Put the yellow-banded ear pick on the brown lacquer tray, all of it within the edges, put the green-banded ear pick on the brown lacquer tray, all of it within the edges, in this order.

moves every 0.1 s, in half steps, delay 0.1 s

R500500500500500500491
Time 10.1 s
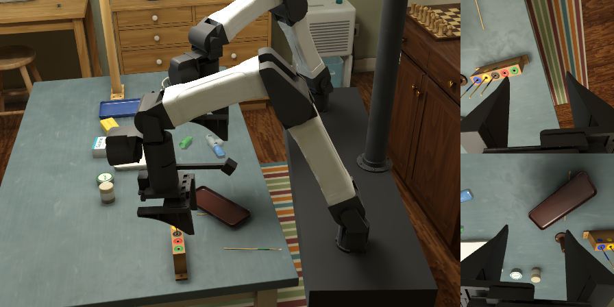C533 R490691567500600500499500400075 L473691477499600500499500400075

R495504488500500506500 L499500477
R490512472501500517489 L500500437
R481520453502502530500 L497498405
R478528439503502540491 L498498389
R473530431501502546500 L498500410500500500500
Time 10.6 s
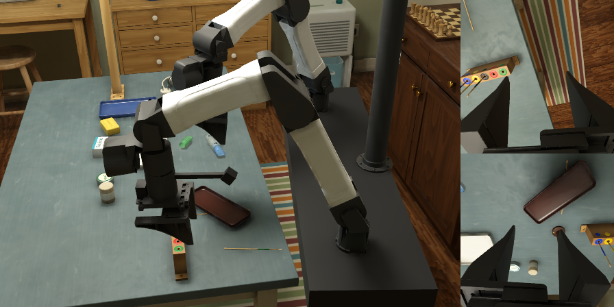C533 R488694562489599501499501400049 L473691466499600499499499400075

R472528427502500549491 L499500448
R470526424502500551500
R471526422502502551491
R472532425502502549500
R472536427503502547491
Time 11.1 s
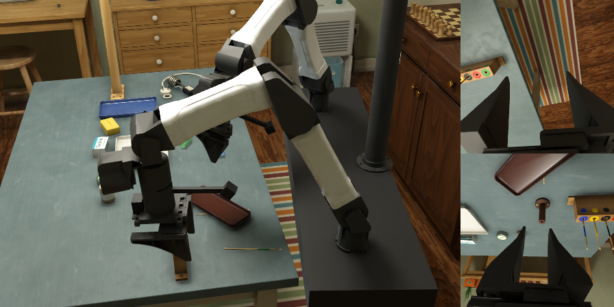C533 R482698547457590501498500400030 L473691457499600499499499400075

R474538427505502547500 L501502498
R474536426504502549500
R476536426504502549500
R473532423502500549500
R472530421502500549500
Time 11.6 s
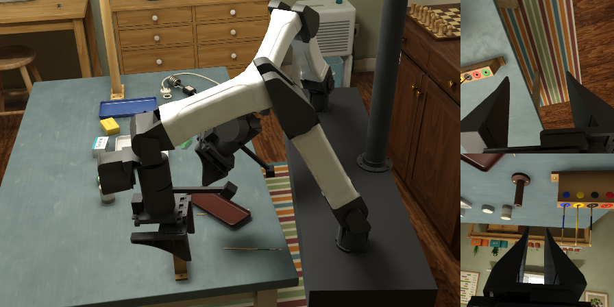C533 R476706530426567504496501400021 L473691457499600499499499400075

R472528421502500551500
R474528426500500548500
R478526435502500542500
R485518454502500530500
hold
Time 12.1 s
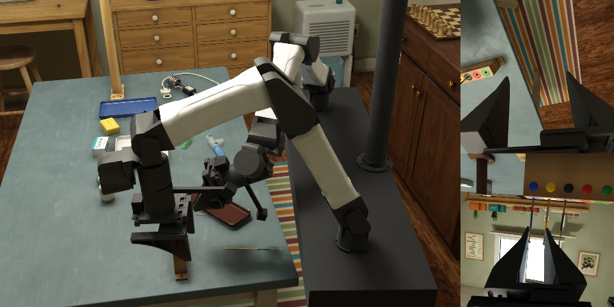C533 R470712515408538505495500400021 L473691457499600499499499400075

R497504489
hold
hold
R483502495
R454506494499500502500
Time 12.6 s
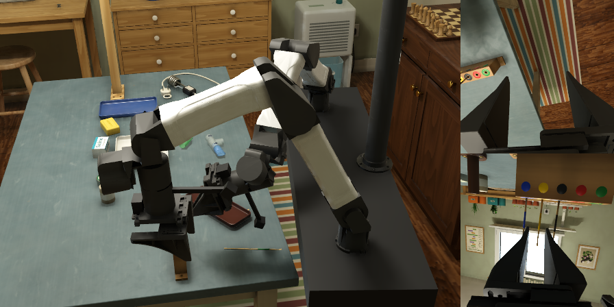C533 R470713513406535505495500400021 L473691457499600499499499400075

R442510493499500502500
R439512501
R451512504
R463510504
R477508501
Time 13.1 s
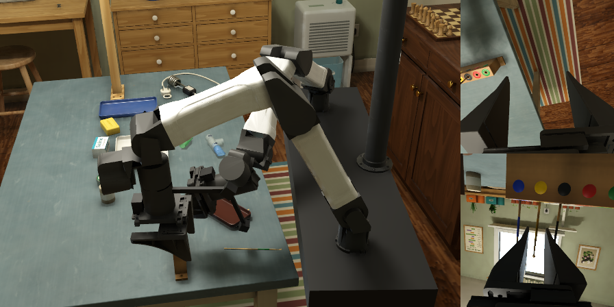C533 R459714513406534505495500400021 L473691457499600499499499400075

hold
hold
R496504499500500500479
R496504499
hold
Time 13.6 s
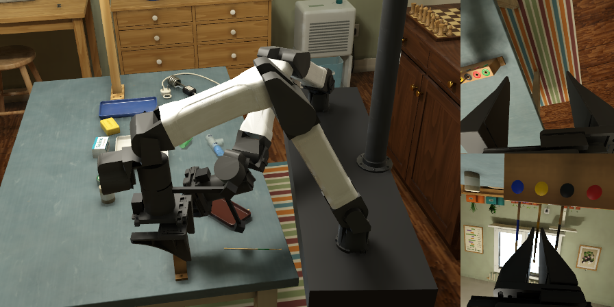C533 R457715513406533505495500400008 L473691457499600499499499400075

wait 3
R493492502
R493476502
R494448505
R494418505
R496396505
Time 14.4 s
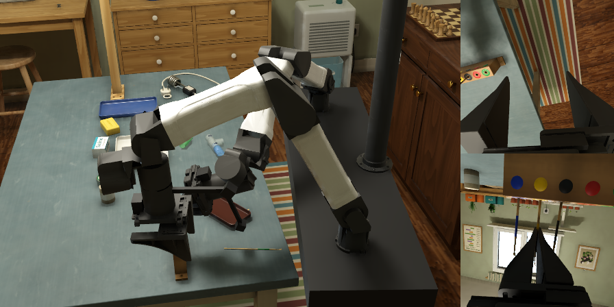C533 R457712512406534505495501400002 L473691457499600499499499400075

R500394508495502496500
R506422523490506484500
R513458539485512473500
R521488554484516464500
R524502559481518459500
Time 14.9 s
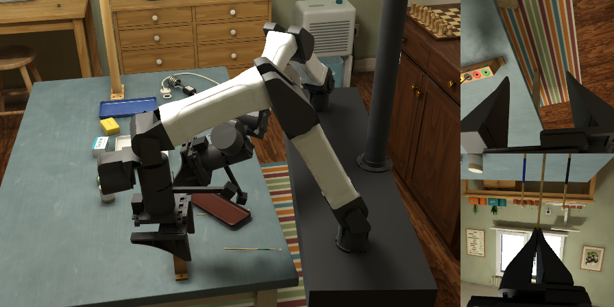C533 R458696515409541506492497400002 L473691457499600499499499400075

R525508557482518457500
R524510553479518458500
R524514551479518458500
R523520549477518460500
R523528549477518458500
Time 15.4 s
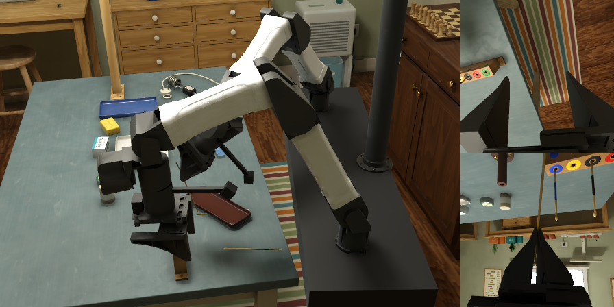C533 R463699527427568509477489403002 L473691457499600499499499400075

R524534547480518456500
R522538544480518456500
R523536542479518458500
R523538542479518458500
R521538540479516458500
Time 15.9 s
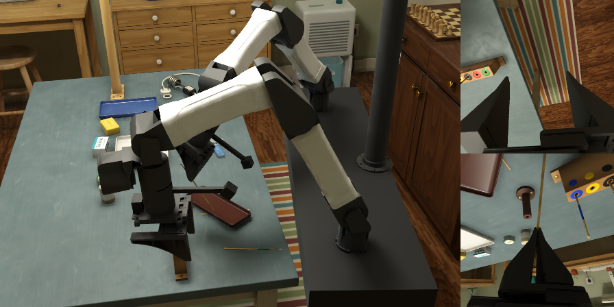C533 R468707537453588506461485409002 L473691457499600499499499400075

R520538537479516458500
R519540535479518458500
R519546535482518457500
R521552535482518457500
R521558534482516455500
